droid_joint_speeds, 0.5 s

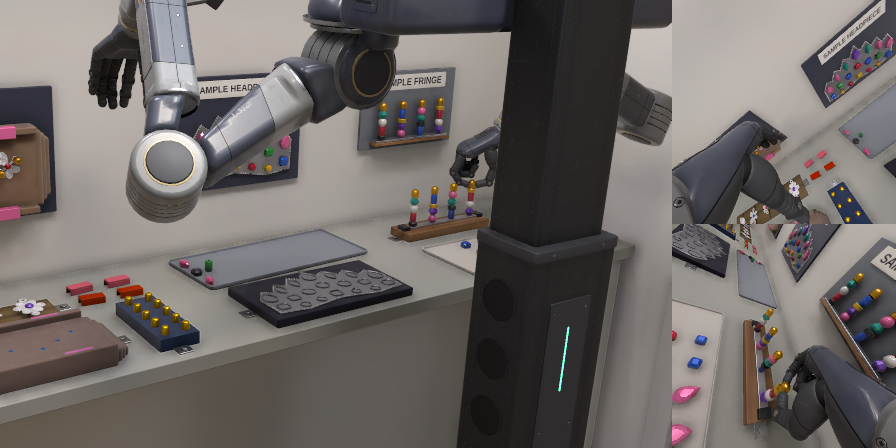R joints 80 66 -87 70 106 -72 -77, 461 -402 900, 2 5 -100, 52 85 5, 4, tips 17 33 106, 18 59 108, 7 43 72, -9 40 64, -21 39 58. L joints 91 69 -43 116 79 -104 10, 356 401 1149, 0 0 -100, -100 0 0, 96, tips 15 12 123, 21 -106 124, 4 -106 125, -13 -107 122, -28 -104 102. Torso joints 625. Base. Camera -941 947 1434, 77 -55 -31, -57 -82 6

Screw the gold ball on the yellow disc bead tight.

[0.46, -0.11, -0.32, 0.81, -1.21, 0.82, 2.18, 1.00, 0.001, 0.002, -0.001, 0.000, -0.003, 0.000, 0.000, 0.000, -0.010, 0.000, 0.000, -0.009, -0.001, 0.002, -0.006, 0.00, -0.01, -0.01, 0.00, -0.01, 0.01, 0.00, 0.00, 0.000, 0.000, 0.000, 0.000, 0.000, 0.000, 0.000, 0.000, 0.000, 0.000, 0.000, 0.000, 0.000, 0.000, 0.000, 0.003, 0.000, 0.000, 0.000]
